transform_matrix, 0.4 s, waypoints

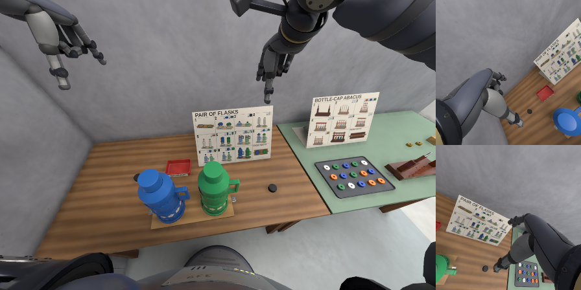R 506 -91 1292, 0 0 -100, 100 0 0, 96, tips 15 -12 123, 24 105 124, 6 106 125, -10 40 67, -22 39 60. L 425 306 1356, 0 0 -100, -100 0 0, 72, tips 15 12 123, 15 -106 124, 6 -44 75, -10 -40 66, -21 -39 59. Base. Camera 128 6 1482, 65 5 -76, 7 -100 0
right matrix: 0.000 1.000 -0.002 0.506 1.000 0.000 0.001 -0.091 0.001 -0.002 -1.000 1.292; gripper: 0.096; thumb: 0.015 -0.012 0.123; index: 0.024 0.105 0.124; middle: 0.006 0.106 0.125; ring: -0.010 0.040 0.067; little: -0.022 0.039 0.060
left matrix: 0.001 -1.000 -0.001 0.425 -1.000 -0.001 -0.001 0.306 0.001 0.001 -1.000 1.356; gripper: 0.072; thumb: 0.015 0.012 0.123; index: 0.015 -0.106 0.124; middle: 0.006 -0.044 0.075; ring: -0.010 -0.040 0.066; little: -0.021 -0.039 0.059
base: 0.000 0.000 0.000

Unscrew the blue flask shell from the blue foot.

right matrix: 0.000 1.000 -0.001 0.506 1.000 0.000 0.001 -0.090 0.001 -0.001 -1.000 1.293; index: 0.023 0.106 0.124; little: -0.021 0.039 0.060
left matrix: 0.001 -1.000 0.000 0.424 -1.000 -0.001 0.000 0.307 0.000 0.000 -1.000 1.356; index: 0.016 -0.106 0.124; middle: 0.006 -0.043 0.075
base: 0.000 0.000 0.234
